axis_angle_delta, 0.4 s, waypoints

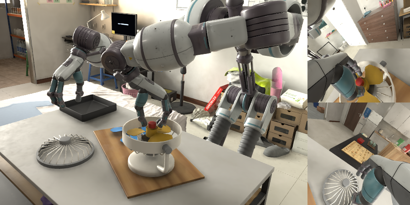R 804 -261 202, 0 0 -100, 99 11 0, 57, tips 21 19 153, 34 96 155, 9 96 154. L 664 54 180, 0 0 -100, 81 -59 0, 33, tips 22 -31 153, 34 -84 155, 9 -84 154. Camera 1283 684 586, -66 -66 -36, -72 70 3

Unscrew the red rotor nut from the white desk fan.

right thumb: 0.0 0.0 0.0; index: 0.0 0.0 0.0; middle: 0.0 0.0 0.0
left position: 0.0 0.0 0.0; gripper: 2.3; thumb: 0.0 -0.4 0.0; index: 0.0 0.6 0.0; middle: 0.1 0.6 0.0
